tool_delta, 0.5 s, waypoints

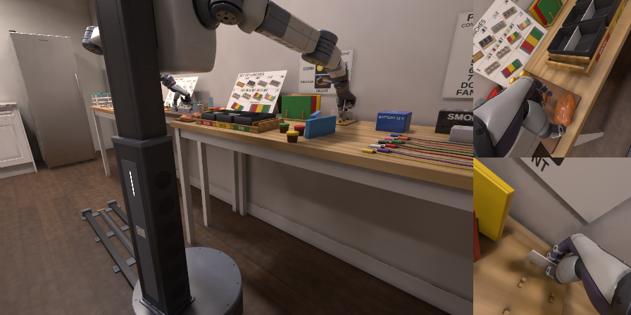R 524 174 1228, 0 100 1, 70 -1 71, 0, tips 15 39 124, 24 53 125, 6 53 125, -10 40 66, -21 40 59. L -304 135 1395, -1 100 0, -98 -1 -20, 45, tips 15 -6 124, 15 -88 125, 6 -44 74, -10 -40 66, -21 -39 60. Base. Camera 1069, -1 30 95, 100 4 0

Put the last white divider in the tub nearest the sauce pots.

R500500484t508546469i493475486m498478486r500500495l501500496 L500500500500500500501t500500500i500500500m500500500r500500500l500500500 B500500500
